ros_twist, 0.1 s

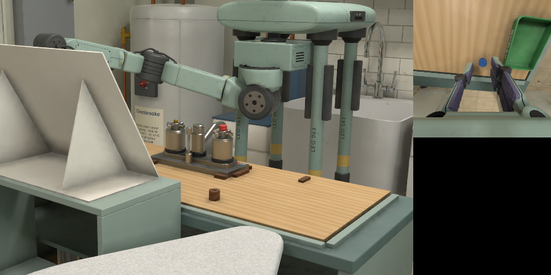R 696 -396 61, 0 0 -100, 99 10 0, 36. Camera 1732 893 412, -79 -57 -22, -59 81 2

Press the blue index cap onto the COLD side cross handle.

twist: {linear: {x: 0.010, y: 0.000, z: -0.070}, angular: {x: 0.00, y: 0.00, z: 0.00}}
gripper: {position: 0.036}
